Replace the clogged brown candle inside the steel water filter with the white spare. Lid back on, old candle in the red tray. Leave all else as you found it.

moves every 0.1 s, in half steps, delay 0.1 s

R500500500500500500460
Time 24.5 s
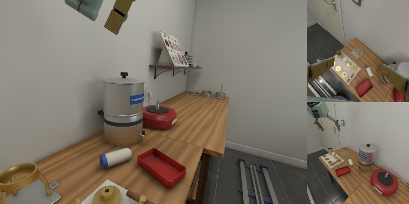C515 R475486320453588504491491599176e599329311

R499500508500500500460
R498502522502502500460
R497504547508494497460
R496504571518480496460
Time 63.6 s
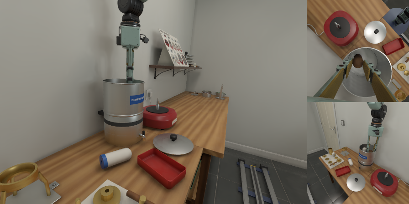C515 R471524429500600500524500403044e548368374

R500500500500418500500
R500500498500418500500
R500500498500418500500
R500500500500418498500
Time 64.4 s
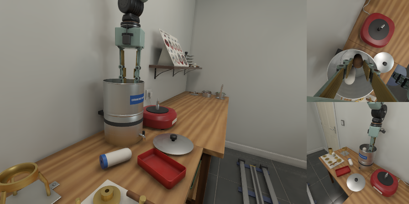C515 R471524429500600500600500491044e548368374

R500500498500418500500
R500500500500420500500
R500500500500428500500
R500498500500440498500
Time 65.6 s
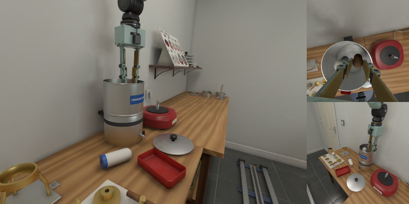C515 R471523429500600500574500567044e549368374

R500486500
R500468500
R502438496
R505420491
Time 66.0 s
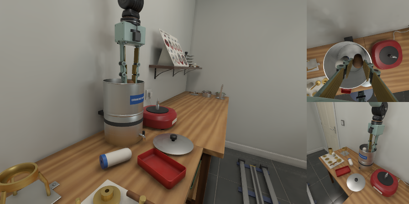C515 R471516429500600500574500567044e551365372

R514406478500498498500
R520406466
R527408453500496500500
R534414446
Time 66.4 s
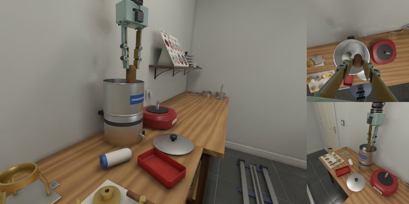C515 R474499424500600501573500568044e558357366

R539424435498496498500
R542434427498494496500
R547450418498492496500
R553464414498492498500
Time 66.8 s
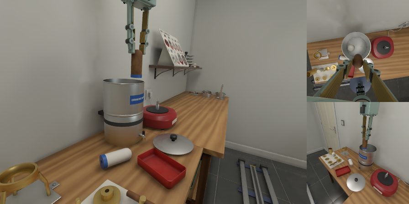C515 R483484409499600501570500571044e570346354

R554482410496492498500
R554498410496492496500
R553518412496492496500
R551538414498492496500
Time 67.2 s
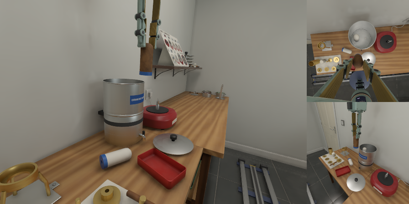C515 R496482388499600501566500575044e585336338

R544560427498492498500
R536578442496492498500
R528592459496494496500
R519600468
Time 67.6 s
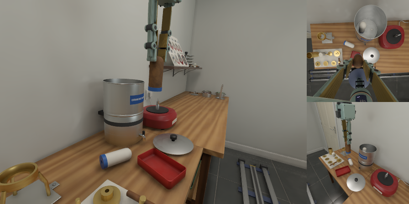C515 R504498375500600501561499579044e584335335

R515600474498498498500
R515600474498496500500
R515600474
R515600474500496500500
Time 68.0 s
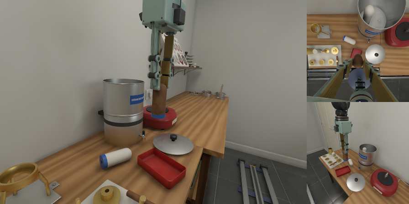C515 R506517370500600500560500580044e575340339

R517600474500496500500
R517598474
R515592476498498500500
R512582481498496500500
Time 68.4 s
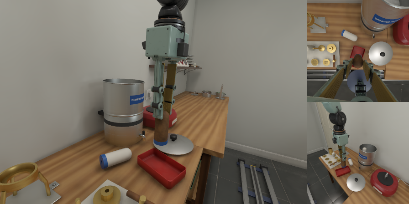C515 R510542364500600500558500581044e557350344

R509560487
R503536494
R502514498
hold
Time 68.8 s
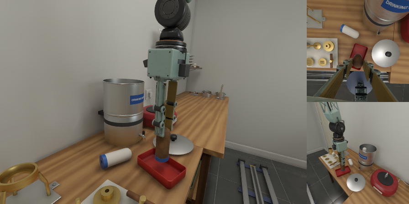C515 R511551362500600500557500582044e550356346

hold
hold
R500500500
R500504500
R500512498
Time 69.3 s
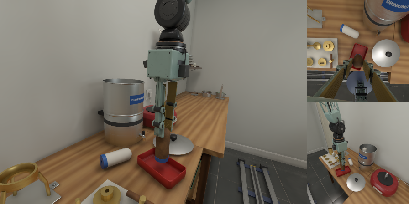C515 R511551362500600500557500582044e549356347

R500524496
R500536496
R498538498
R500530498
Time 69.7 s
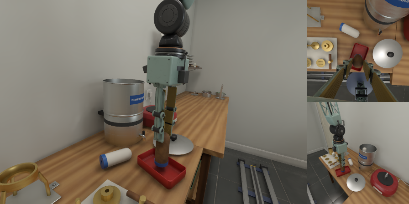C515 R511556362500600500557500582044e545360348

R500522500
R500516500
R500512500500500500517
hold
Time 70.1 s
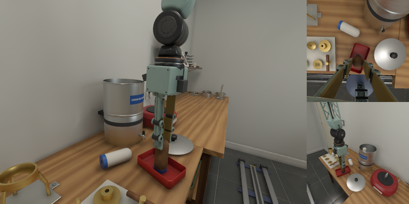C515 R511562362500600500557500582044e540364350

hold
hold
hold
hold
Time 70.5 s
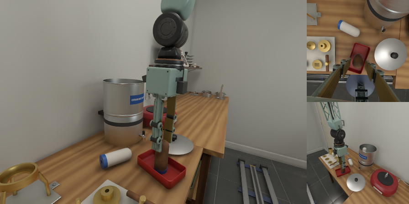C515 R511563362500600500557500582061e540364350

hold
hold
R500486500
R500470500500502500504
R502454500500512502500
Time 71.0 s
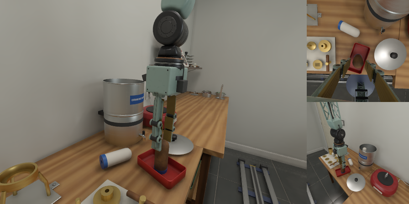C515 R511561362500600500557500582061e540363350

R500450500496528502500
R498458500492550505500
R496472500491568507500
R494486503489578509500
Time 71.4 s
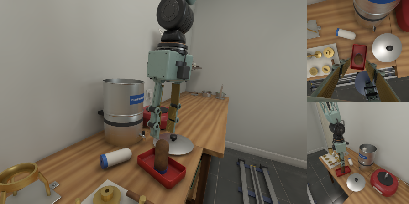C515 R511551362496600497577505563065e549356348

R492490505487580507500
R489498507485576508500
R485502506483572506500
R485504508481572506500
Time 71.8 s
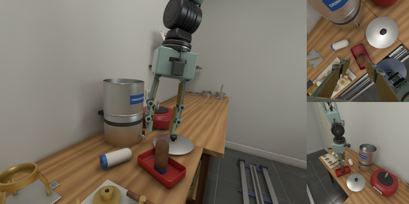C515 R509550362488599493599513510065e553355351

R481504510480574504500
R481506510478576502500
R481506508476576503500
R481506510474576503500
